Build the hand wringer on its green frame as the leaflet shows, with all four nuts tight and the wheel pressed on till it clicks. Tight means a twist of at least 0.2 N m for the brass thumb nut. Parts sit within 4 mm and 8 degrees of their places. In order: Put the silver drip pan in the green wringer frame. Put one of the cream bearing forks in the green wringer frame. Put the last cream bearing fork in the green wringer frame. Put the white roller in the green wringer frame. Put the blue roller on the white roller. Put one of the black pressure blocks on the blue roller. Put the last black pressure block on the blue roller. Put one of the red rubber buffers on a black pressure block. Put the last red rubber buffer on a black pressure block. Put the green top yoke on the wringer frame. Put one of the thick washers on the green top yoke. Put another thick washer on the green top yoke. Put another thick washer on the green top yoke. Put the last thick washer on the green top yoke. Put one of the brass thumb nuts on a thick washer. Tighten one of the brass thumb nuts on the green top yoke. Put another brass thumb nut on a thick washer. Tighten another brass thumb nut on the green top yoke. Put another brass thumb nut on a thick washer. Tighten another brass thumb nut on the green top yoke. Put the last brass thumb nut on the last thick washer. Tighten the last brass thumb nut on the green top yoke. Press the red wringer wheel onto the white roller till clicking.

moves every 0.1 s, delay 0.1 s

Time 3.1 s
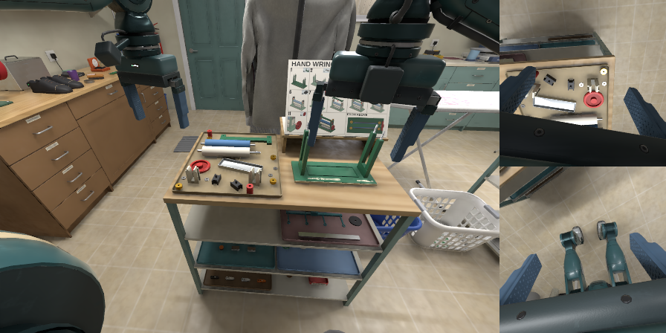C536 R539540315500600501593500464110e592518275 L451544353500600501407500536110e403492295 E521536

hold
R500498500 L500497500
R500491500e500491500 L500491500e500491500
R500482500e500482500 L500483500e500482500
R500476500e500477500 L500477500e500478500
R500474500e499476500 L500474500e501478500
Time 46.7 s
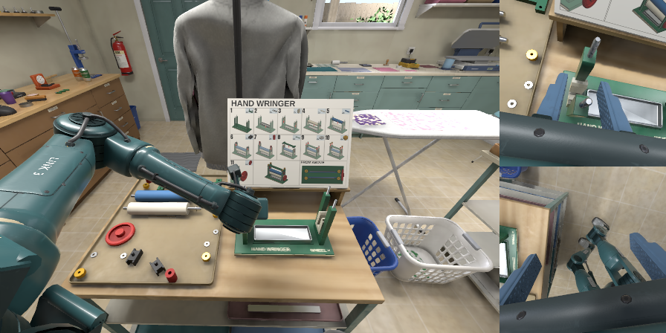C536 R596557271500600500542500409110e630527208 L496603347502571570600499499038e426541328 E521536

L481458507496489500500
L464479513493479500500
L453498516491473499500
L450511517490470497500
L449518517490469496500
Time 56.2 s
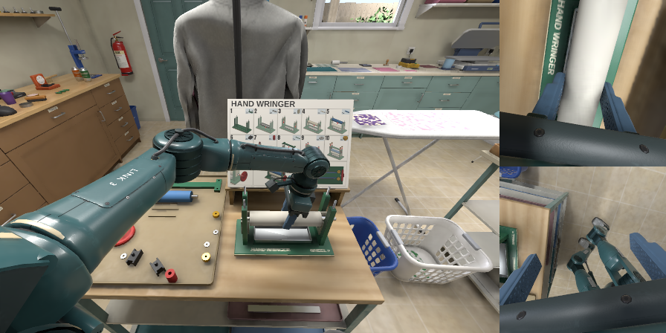C536 R596557271500600500542500409110e630527208 L525623346480598501501500600043e465550328 E521536

L501515500e504506498
L500506499
L500501499
hold
hold
L500502500500500500514
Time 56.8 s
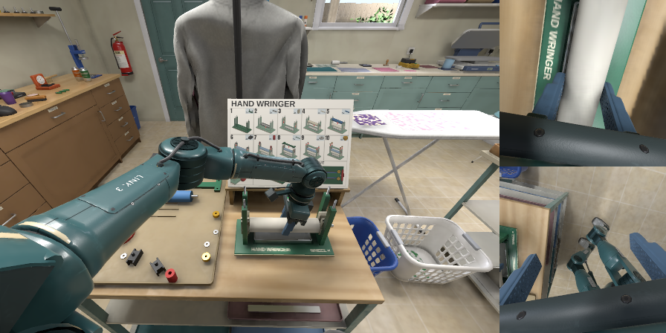C536 R596557271500600500542500409110e630527208 L526629346480598501501499600043e467554327 E521536

L500502500500500500510
hold
hold
hold
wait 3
L500488500
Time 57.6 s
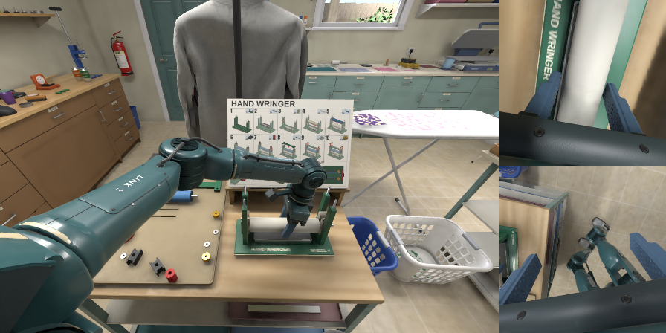C536 R596557271500600500542500409110e630527208 L526629346480598501501499600053e467554327 E521536

L499474500
L500458500
L500447500
L500439500e495467504
L499438500
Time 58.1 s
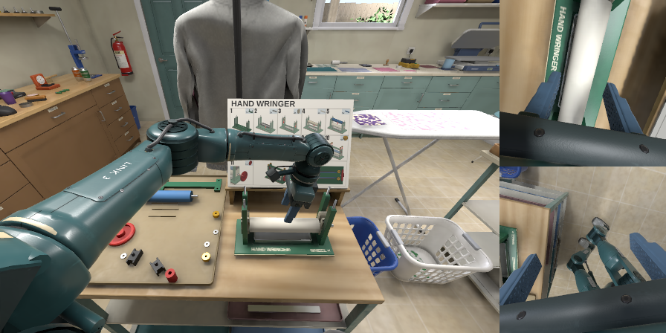C536 R596557271500600500542500409110e630527208 L526609347480598501501499600053e464546329 E521536

L492442503
L483451507
L465471514
L449490521e454493503
L441500524e450497501
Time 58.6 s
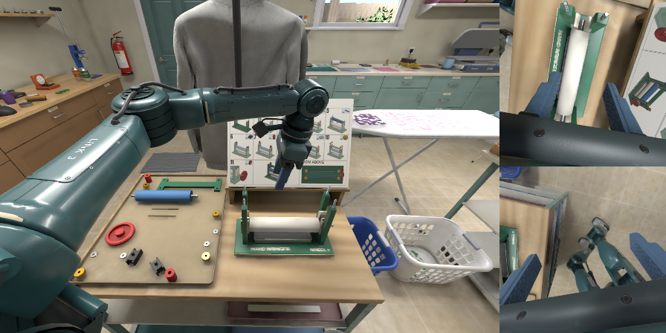C536 R596557271500600501542500409110e630527209 L514584351480598501501499600053e455532330 E521536

L441501524e452501498
L442505524e455503495
L442509524e457503492
L443514524
L444517523500501501500
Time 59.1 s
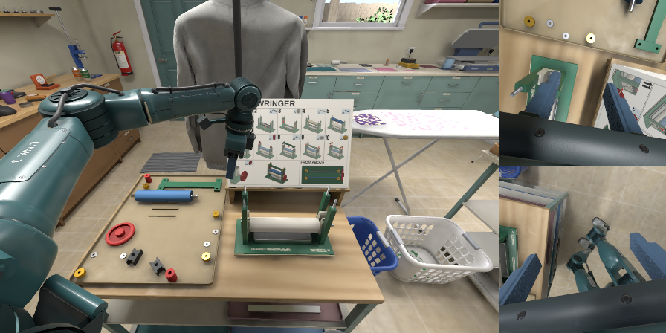C536 R596557271500600500542500409110e630527208 L482587364480598501501499600053e429533328 E521536

L445520522
L445520523500500500500
L445521523e477507490
L445520523e480504490
L445520523
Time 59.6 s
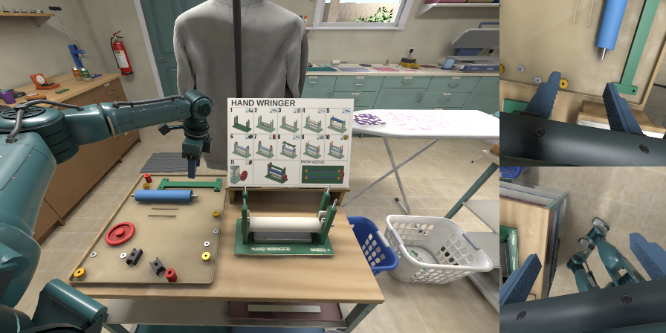C536 R597556271500600500542500409110e630527209 L451598377480598500502500600053e413537323 E521536

L446520522
L453517519
L462514516
L474510511500500501500
L484506507
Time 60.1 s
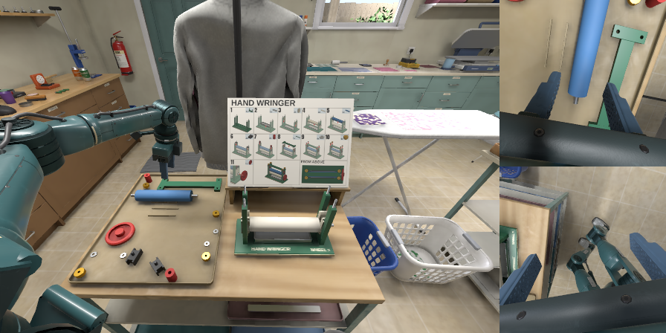C536 R596556271500600501542500409110e630527209 L426607387480598500502500600053e407542319 E521536

L493502504
hold
hold
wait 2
L498511500
L495523499
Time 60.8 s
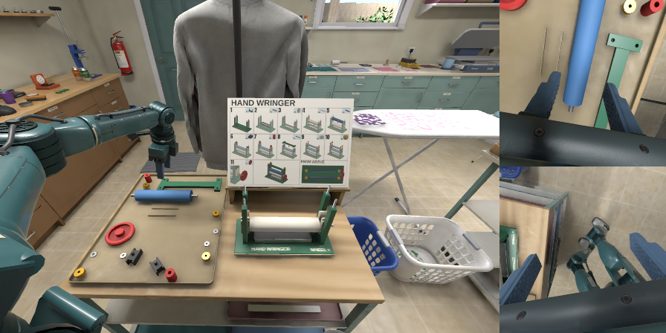C536 R596556271500600500542500409110e630527209 L423608389479598500502500600053e407543320 E521536

L493534499500499500500e502511500
L492538500e504511500
L492536499
L493532499
L494527500
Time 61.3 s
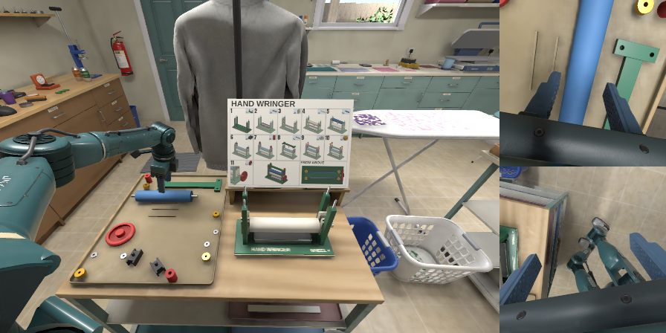C536 R596557271500600500542500409110e630527208 L419626388479598500501500600053e409549320 E521536

L495524500
L496521500
L497517500
L499510500
hold
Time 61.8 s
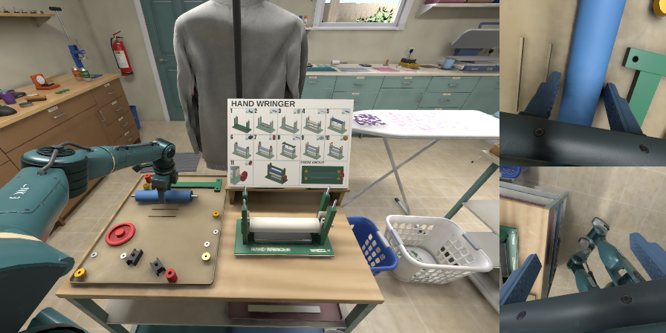C536 R596557271500600500542500409110e630527208 L416638388479598500501500600053e412556321 E521536

hold
L499499501500499499460
L499500501500499499460
L500500500500500500460
L500500500500500500460
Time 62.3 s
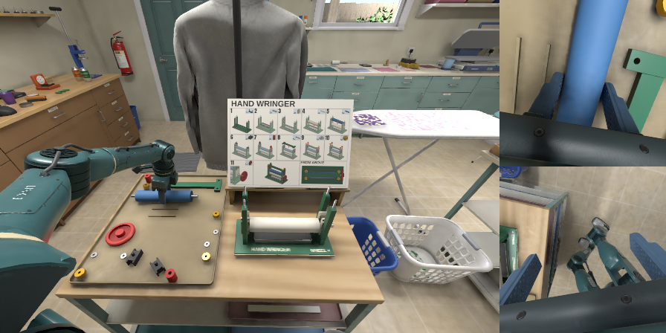C536 R596557271500600500542500409110e630527208 L416639388480598500500500600048e412556321 E521536

L500500500500500500490
L500500500500500500490
L500500500500500500490
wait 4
L501487500
L503473498
L510462493
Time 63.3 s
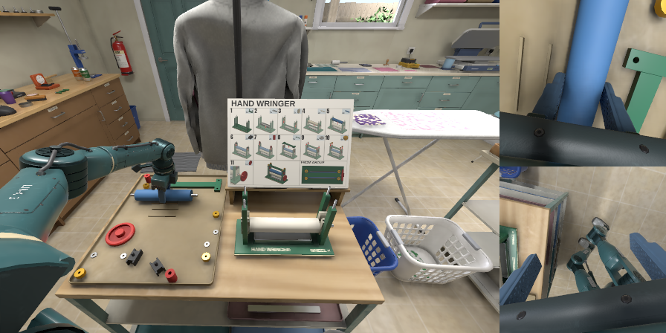C536 R597557271500600500542500409110e630527208 L416638388480598500500500600043e411555320 E521536

L520457485500501500500e482477493
L529454480e484477493
L535453476500500500500e487479493
L537452474
L537451475
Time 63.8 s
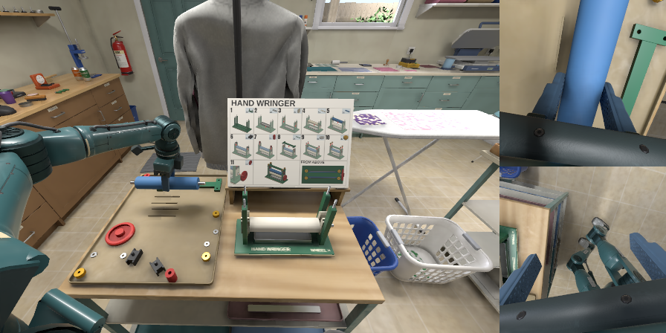C536 R597557271500600500542500409110e630527208 L428615380480598501501499600043e402544316 E521536

L538451478
L540451482
L543452484
L546457485500501501500e522482513
L553470484e529486516
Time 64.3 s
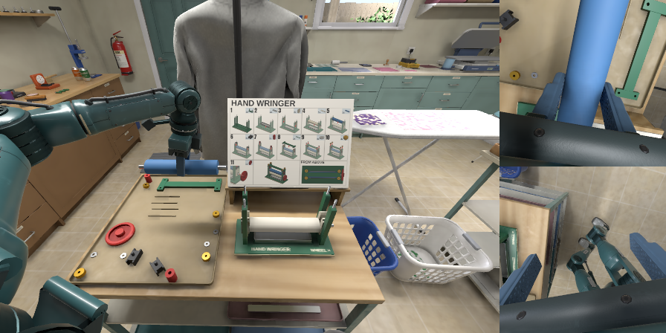C536 R596557271501600500542500409110e630527208 L452587368480598501501500600043e405536318 E521536

L559483483e536490518
L562493482e539494517
L562497482e543497516
L561499482e547497514
L561498483e550497511
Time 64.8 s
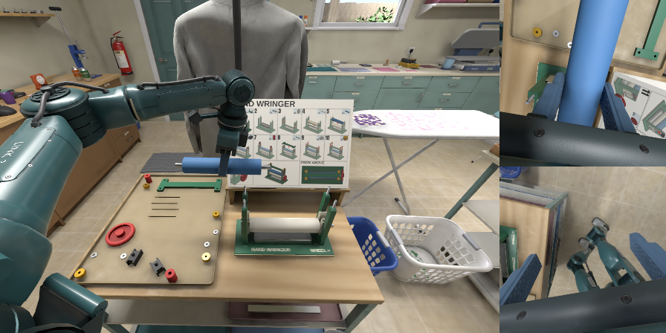C536 R596557271501600500542500409110e630527208 L484582358479598500501500600043e425532327 E521536

L562498483500501499500e550497507
L561499482e553498504
L557502483e550501500
L551506485e546503497
L537511490
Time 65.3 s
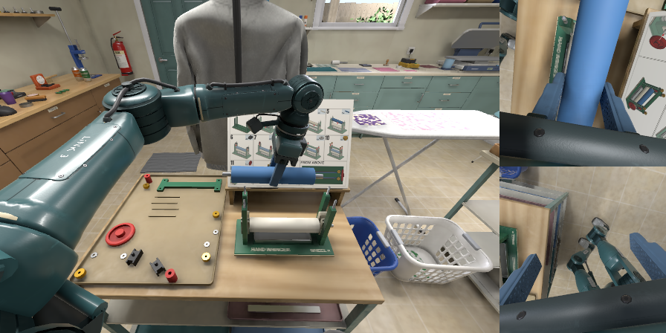C536 R596557271501600500542500409110e630527208 L517583349479598500502500600043e453531330 E521536

L522513494
L509508497
L502502499
hold
hold
L500512501
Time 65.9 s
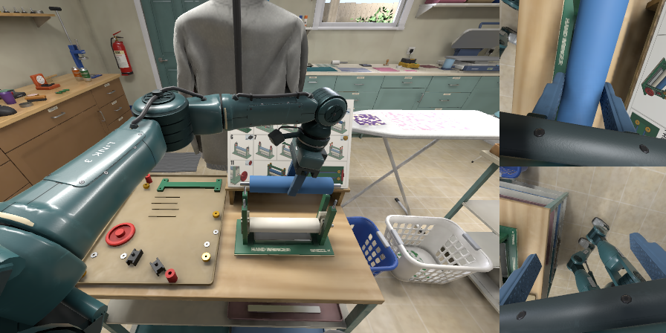C536 R596557271501600500542500409110e630527208 L525587346480598500502500600043e463534329 E521536

L500528501500499499500
L500541500
L500543500e502520500
L500536499e501516499
L500524500e500511499
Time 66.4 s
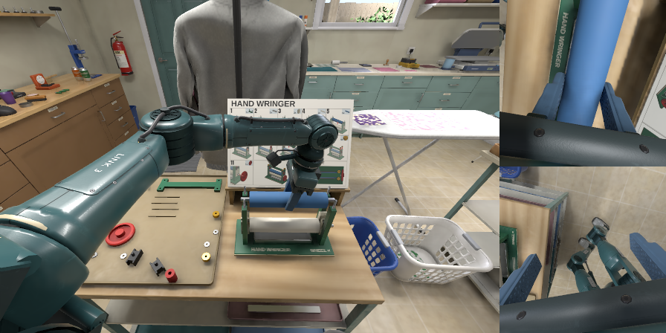C536 R596557271500600500542500409110e630527208 L525601346481598500501500600043e463542329 E521536

L500511499e502506500
L500502500e502501500
hold
hold
L500499499
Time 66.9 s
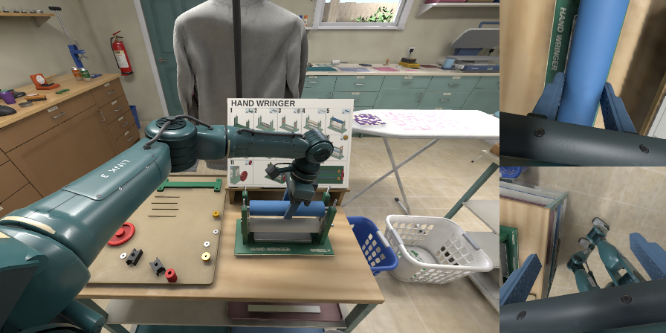C536 R596557271500600500542500409110e630527208 L525611347481598500501500600043e464545329 E521536

hold
L500501499
L500505499
L500509499500500499500
L500511500
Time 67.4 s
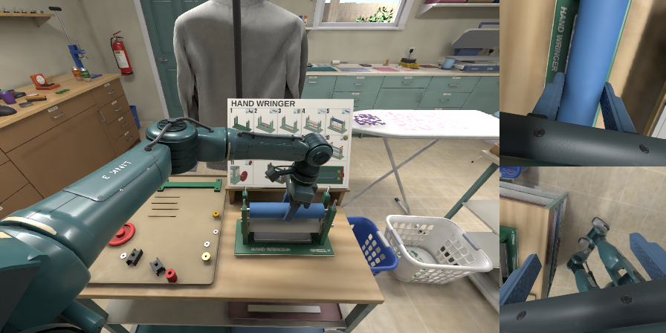C536 R596557271500600500542500409110e630527208 L525613346481598500501500600043e464546329 E521536

L500511500
L500510499
L500507499
L500502500
hold
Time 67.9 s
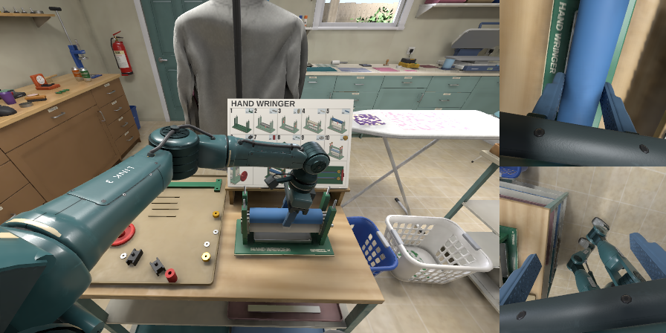C536 R596557271500600500542500409110e630527209 L525618346481598500501500600043e464549329 E521536

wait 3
L500502500500500500514
L500502500500500500510
hold
L500500500
hold
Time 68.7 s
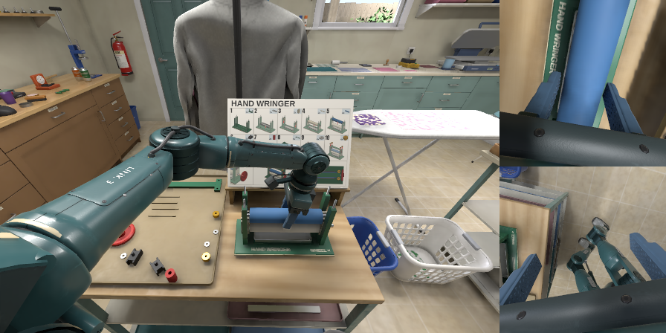C536 R596557271500600500542500409110e630527208 L525619346481598500501500600053e464549329 E521536

hold
hold
L500488500
L500474500
L500458501e495476502
Re500499499 L499447500e496470502
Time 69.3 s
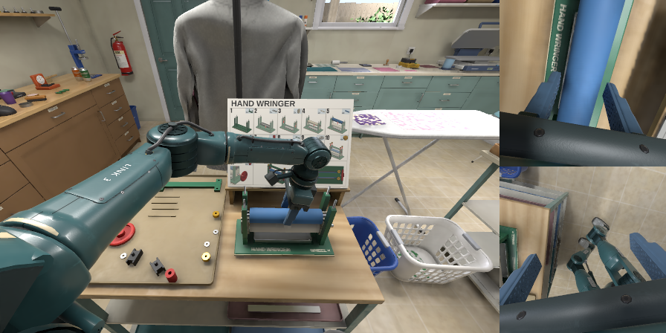C536 R596557271500600500542500409110e630527208 L526613346481598501501500600053e464547329 E521536

L498440500
L493443498500501500470
L473462493500507499500
L452485487499512498500
L441497484499514497500e434499500
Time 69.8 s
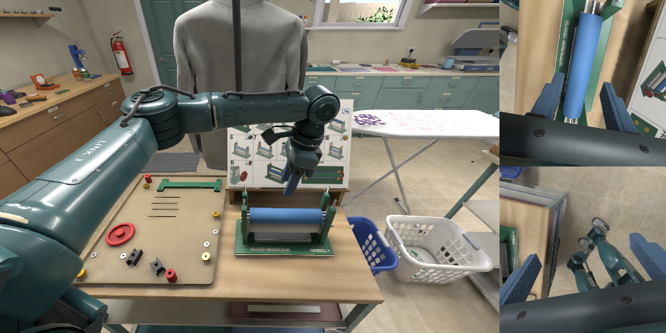C536 R596557271500600500542500409110e630527208 L520585345483598502506499600041e456533330 E521536

L440500484499514496500e430499493
L440502483498514497500
L441506483498514497500
L443516484498514497500
L446527484498513498500
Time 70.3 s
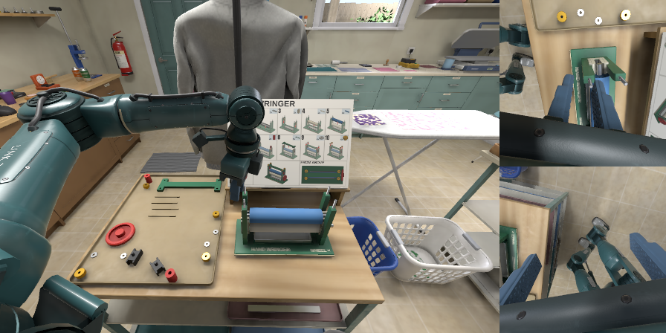C536 R596557271500600500542500409110e630527208 L488585336490599504531499595023e419534325 E521536

L450534485498512498500
L452536486498511498500
L453537486498511498500
L453538486498511498500
L454538486498511498500
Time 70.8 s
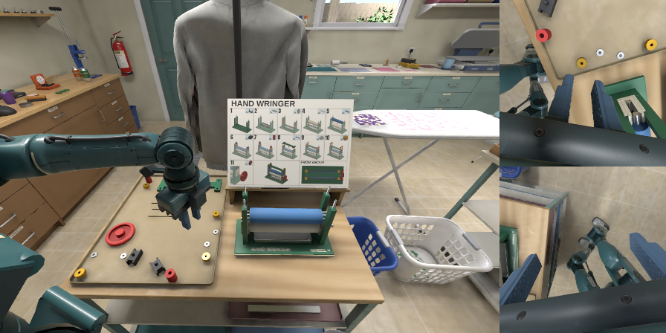C536 R597557271500600500542500409110e630527208 L460603329496600503552500585023e391542306 E521536

L455536487498511498500
L460531488499510498500
L467526490499508498500
L477519493499506499500
L485512496
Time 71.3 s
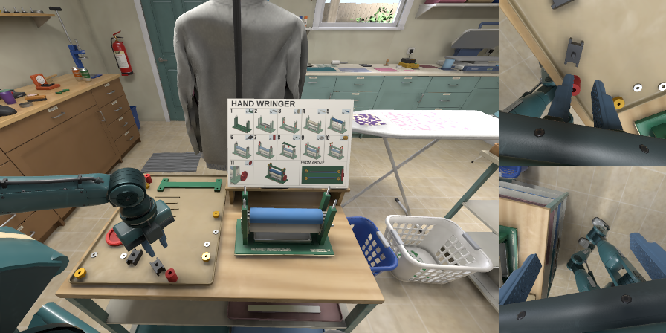C536 R597557271500600500542500409110e630527208 L438621322500600501568500574023e377542285 E521536

L493505498500501500500
hold
hold
hold
hold
L500509501
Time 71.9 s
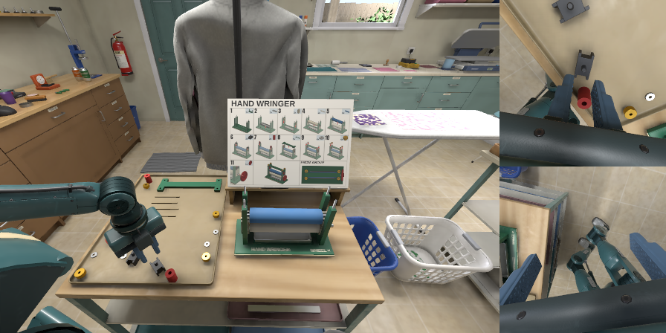C536 R596557271500600500542500409110e630527208 L433624321500600500570500572023e375542282 E521536

L501518501500499500500
L501522501
L500522501499499500500
L500519501
L500515500
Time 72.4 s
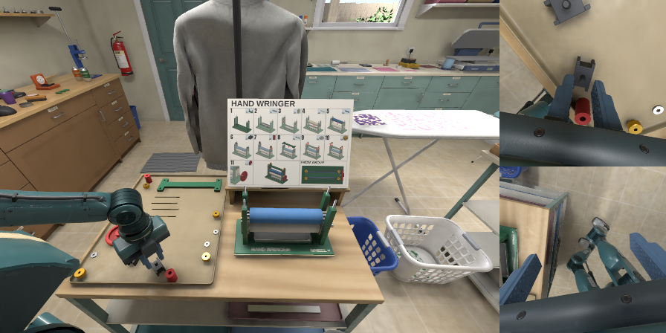C536 R596557271500600500542500409110e630527208 L434634321500600499569500573023e377543286 E521536

L500509500
hold
hold
L500499500500500500477
hold
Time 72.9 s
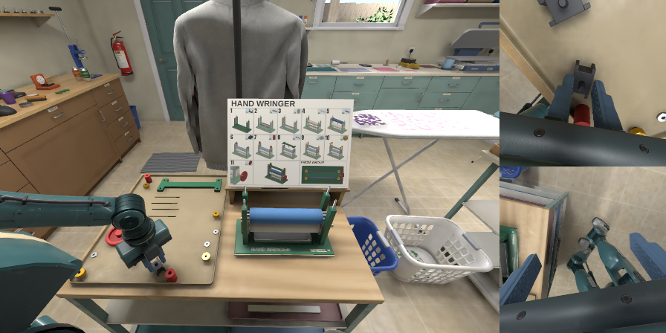C536 R596557271500600500542500409110e630527208 L434637321500600499569500573023e378545288 E521536

hold
hold
hold
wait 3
L500487500
L503473500
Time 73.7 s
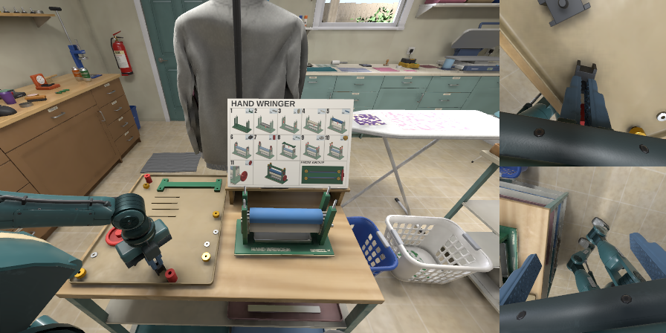C536 R596557271500600500542500409110e630527208 L434637321500600499569500573006e378545288 E521536

L515465502500503500500
L528462506500506500500
L539459509500508500500
L545458509500509500500e520499536
L547457509500509500500e526495540
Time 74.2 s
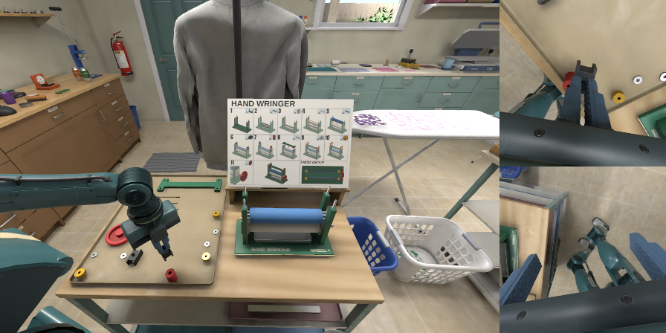C536 R596557271501600500542500409110e630527208 L445618324500600500574500567006e380544291 E521536

L547457510500510500500e531492541
L547458510500510500500e535491539
L547458510500509500500e539487537
L548458510500509500500e544483535
L549460511500510500500
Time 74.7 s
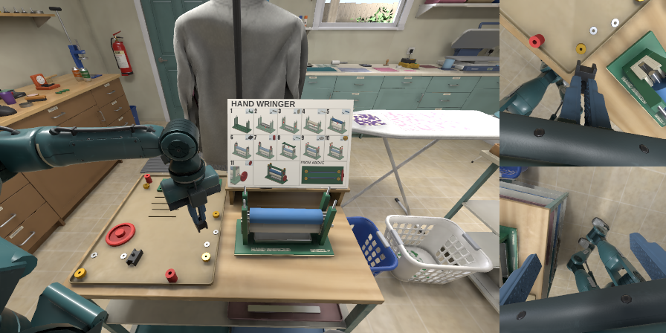C536 R596557271501600500542500409110e630527208 L468597328500600500584500554006e398539313 E521536

L553468511500511500500
L557477512500511500500
L561487513500512500500
L563496513500513499500e560492515
L564500513501512499500
